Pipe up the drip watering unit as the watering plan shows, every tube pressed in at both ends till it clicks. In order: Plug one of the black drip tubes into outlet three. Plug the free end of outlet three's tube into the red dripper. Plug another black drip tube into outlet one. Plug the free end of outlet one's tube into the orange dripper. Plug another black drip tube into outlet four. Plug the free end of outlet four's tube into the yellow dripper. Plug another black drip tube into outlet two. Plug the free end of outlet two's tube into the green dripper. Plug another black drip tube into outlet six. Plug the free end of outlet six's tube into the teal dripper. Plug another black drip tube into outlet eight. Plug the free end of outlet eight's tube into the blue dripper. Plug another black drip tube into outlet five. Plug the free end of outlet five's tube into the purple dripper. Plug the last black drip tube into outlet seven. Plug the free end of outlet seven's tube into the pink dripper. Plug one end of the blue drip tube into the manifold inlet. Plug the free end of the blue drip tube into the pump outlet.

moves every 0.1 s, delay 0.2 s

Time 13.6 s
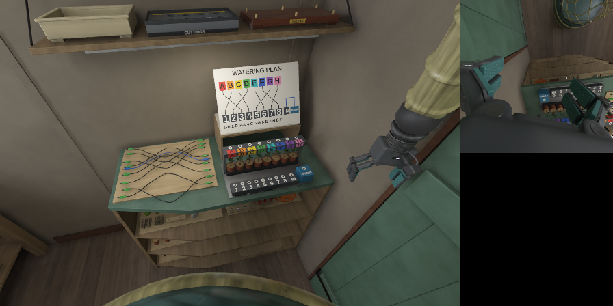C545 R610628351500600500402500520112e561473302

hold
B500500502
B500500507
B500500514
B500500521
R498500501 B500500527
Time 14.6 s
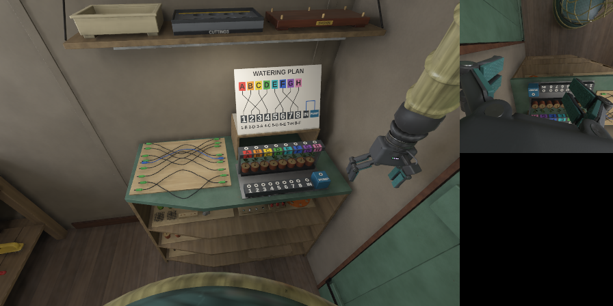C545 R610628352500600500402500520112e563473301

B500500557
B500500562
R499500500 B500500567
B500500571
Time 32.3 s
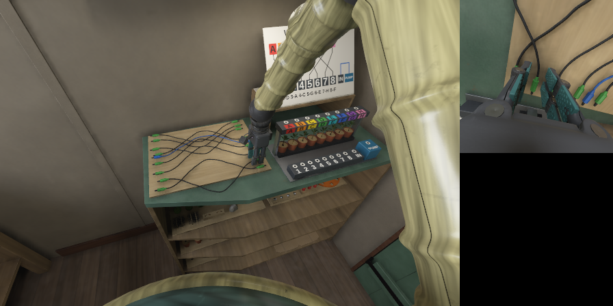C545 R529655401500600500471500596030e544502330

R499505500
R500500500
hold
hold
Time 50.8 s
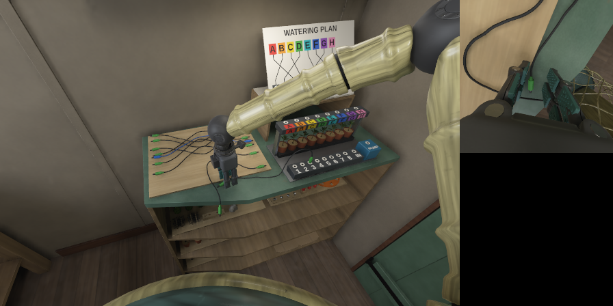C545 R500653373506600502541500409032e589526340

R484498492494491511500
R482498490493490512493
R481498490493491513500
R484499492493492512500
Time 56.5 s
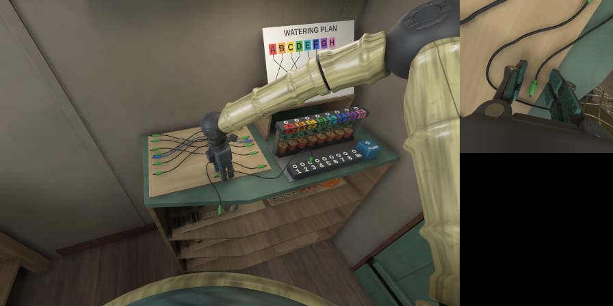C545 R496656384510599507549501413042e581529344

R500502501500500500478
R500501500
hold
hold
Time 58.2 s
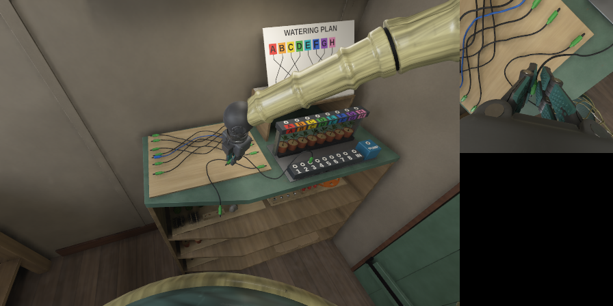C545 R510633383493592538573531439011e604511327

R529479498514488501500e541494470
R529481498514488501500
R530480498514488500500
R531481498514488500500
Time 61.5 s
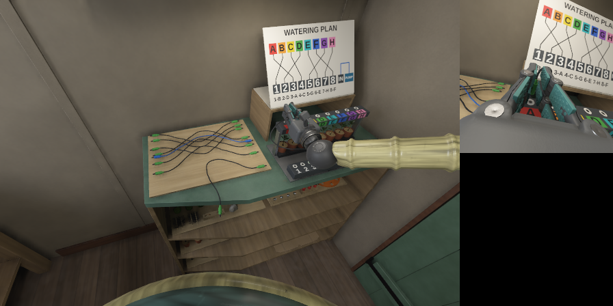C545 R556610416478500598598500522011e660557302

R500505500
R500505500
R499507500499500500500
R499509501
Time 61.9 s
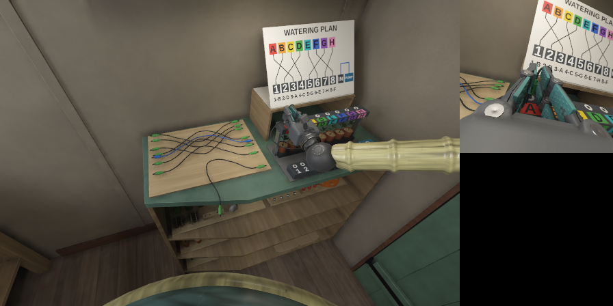C545 R556612416478500598598500522011e660559302

R499509501
R499510501
R499511501
R500510501
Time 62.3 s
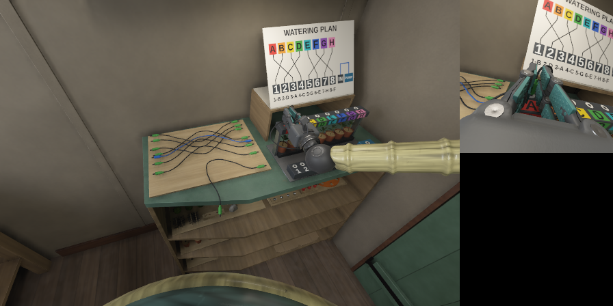C545 R556613416478499598598499522011e660560303

hold
R499508502
hold
hold
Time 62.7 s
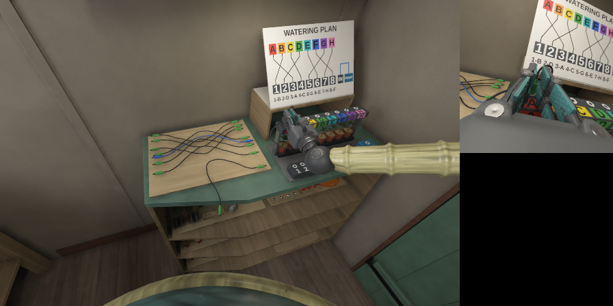C545 R556614416478499598598499522011e660561303

R499503501
R498499500
R498498500
hold
hold
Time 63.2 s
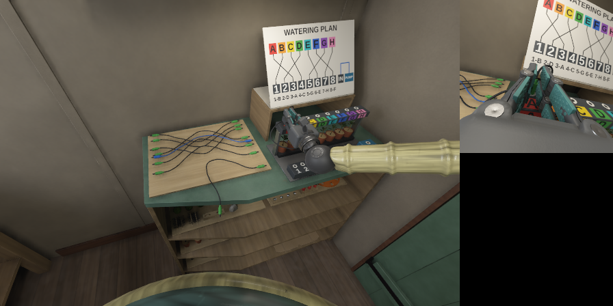C545 R556614415478501598598500522011e660560302

R498499499500499500511
hold
hold
hold
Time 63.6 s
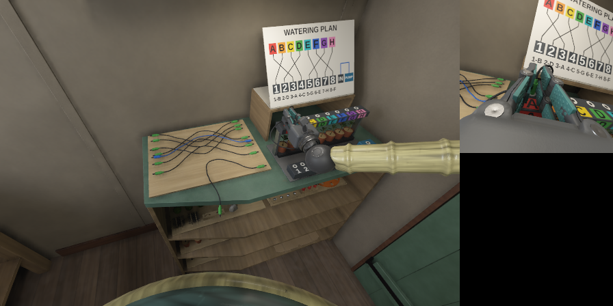C545 R556614415478501597597499523022e660560302

hold
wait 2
R501499489498502496500
R502497477495504491500
R500492471492505488500
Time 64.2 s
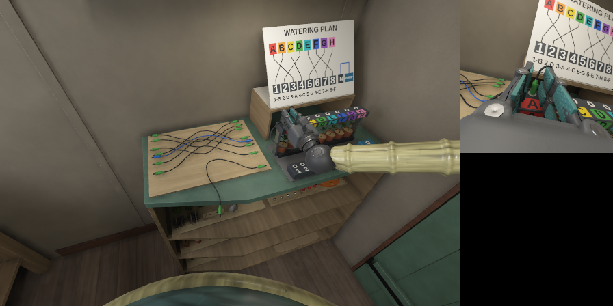C545 R556614415478501598598499522022e660558301

R497490470490505486500
R493489472489504484500e485449497
R490488475489503484500e479446500
R489486476489503484500e475445501
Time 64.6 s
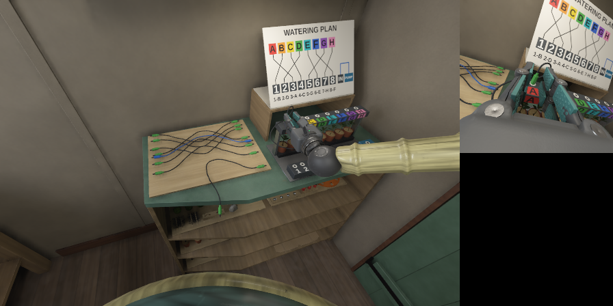C545 R556611402486516598597483517022e657541299

R488486477489503484500e471445501
R487487478489502484500e466445500
R486488479489502484500
R485490479488501484500
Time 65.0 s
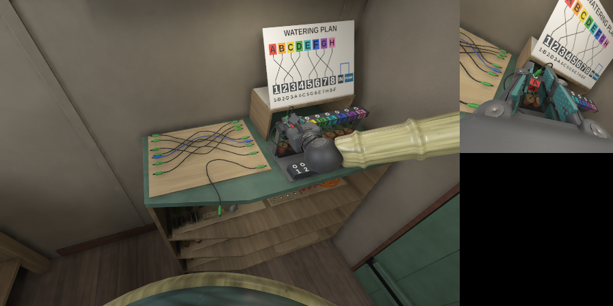C545 R551605391496535594590461519022e646519299

R482493480488500484500
R479496482488500485500
R477498484488499485500
R475502486487497485500
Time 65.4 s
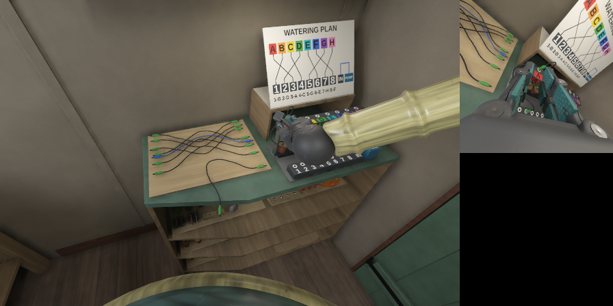C545 R545602383504548588580446525022e627498299

R473506487487496486500
R471510489487495487500
R470514492487493488504
R472517495486492489500
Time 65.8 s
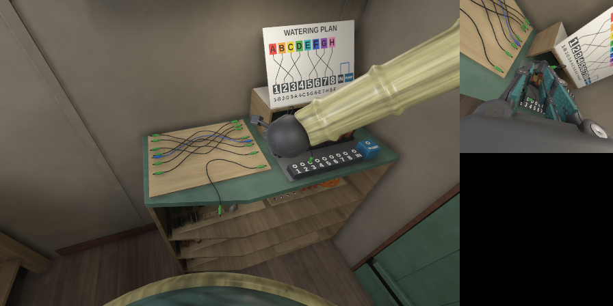C545 R533605377513563577564435542022e605485301

R475519497486491490509
R479521499487490492500
R482524501487489493507
R485526503486489494500
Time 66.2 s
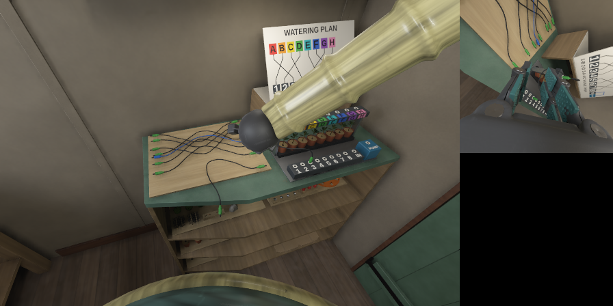C545 R523612375515574566549436560031e589482307

R487526504486489494508
R489527506486488495500
R491527507486488496507
R494528508487488497500
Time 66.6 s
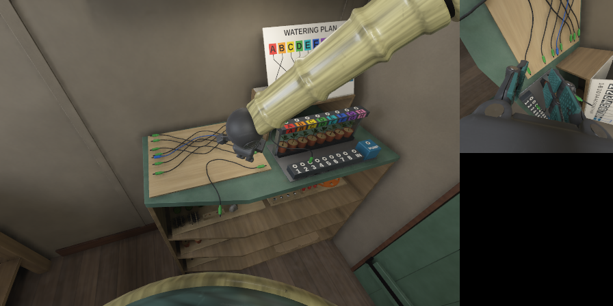C545 R516625377512586550529449581047e583487314

R496527508487487497506
R499526509486487497500
R502524510486487498504
R507522511486487499500
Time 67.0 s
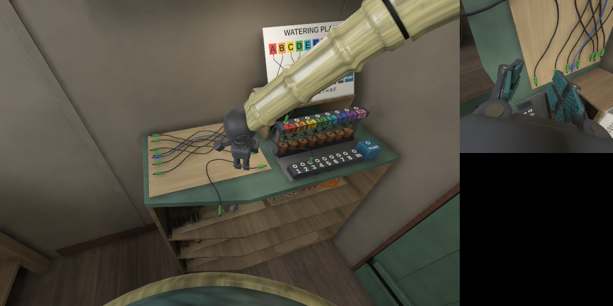C545 R514637381509594533510466594060e585498324

R512519513487487500500
R518515514487488502500
R522512514488488502500
R522509513490490502500
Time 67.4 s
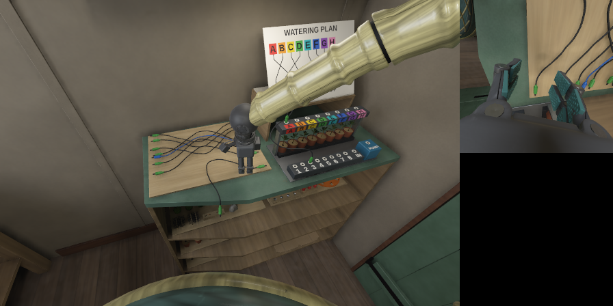C545 R517644386505598517493484598065e597513331

R517506511492492502500
R511504507494495501500
R506502504496497500500
R502501502
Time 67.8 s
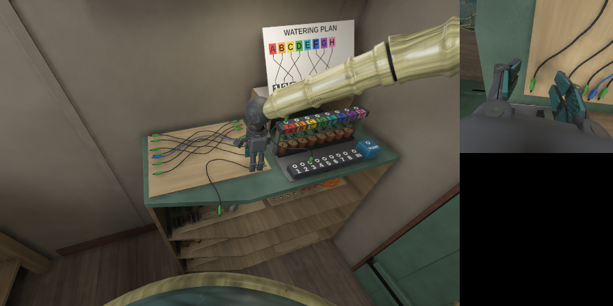C545 R526648391500600502480498598065e607524332

hold
hold
hold
R502505499500498500476
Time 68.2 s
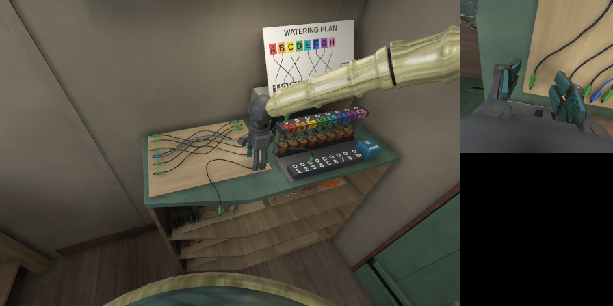C545 R527649392500600500478500598065e608525333

R504510499500497501466
R504514499
R503514500501499500500
R501511500
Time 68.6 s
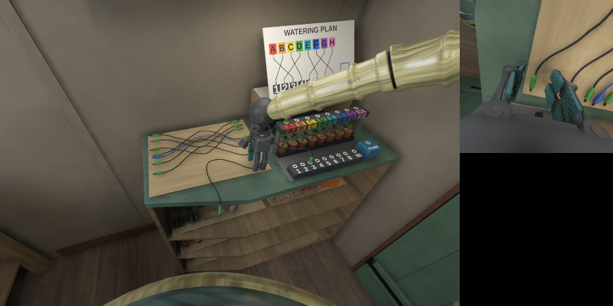C545 R528653391500600500475500597031e609528333

R500506500
R500503500
R500502500
hold
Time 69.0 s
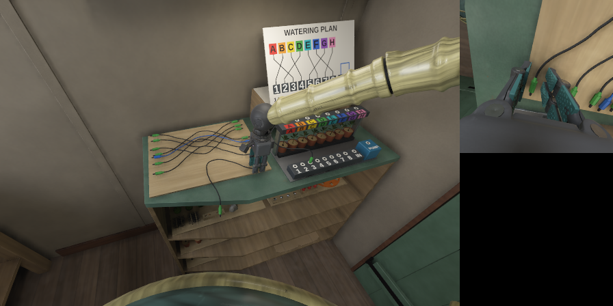C545 R529656391500600501475499597031e609529334

hold
R499501500500500500470
hold
hold
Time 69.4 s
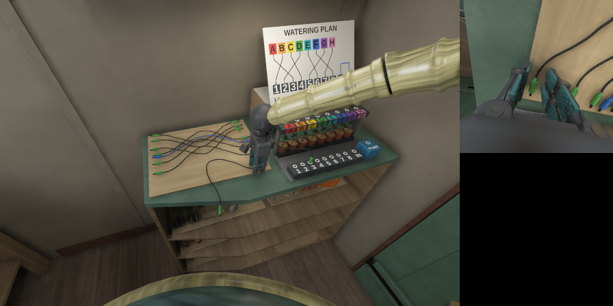C545 R529656391500600500475500597027e609529334

R500500500
hold
hold
hold
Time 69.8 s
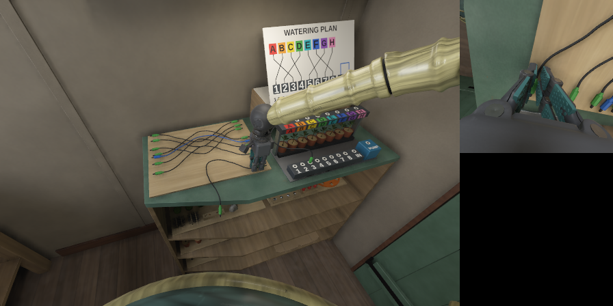C545 R529656391500600501475499597011e609529334

hold
R495486499501502502500
R489470498503505504500e503480489
R482459497505509506500
R476457496506512509500
R473459498506513511500
